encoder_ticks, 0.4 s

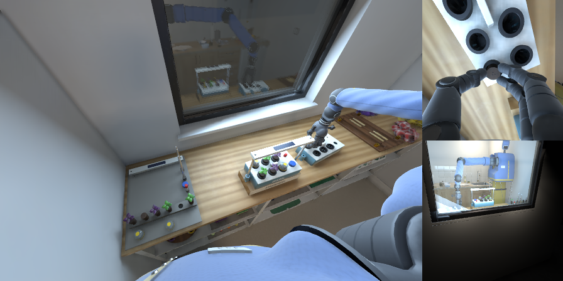R joints 91 71 -120 70 -64 10 -74, 657 -841 113, -2 1 -100, -96 27 2, 21, tips 0 -23 176, 15 20 178, -15 20 178. Torso joints 932. Base. Camera 134 -29 887, 66 -14 -74, -21 -98 -1
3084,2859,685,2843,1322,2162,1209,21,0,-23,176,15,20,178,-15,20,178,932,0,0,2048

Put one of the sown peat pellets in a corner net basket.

3079,2859,686,2844,1328,2162,1210,23,0,-25,176,15,22,178,-15,22,178,932,0,0,2048
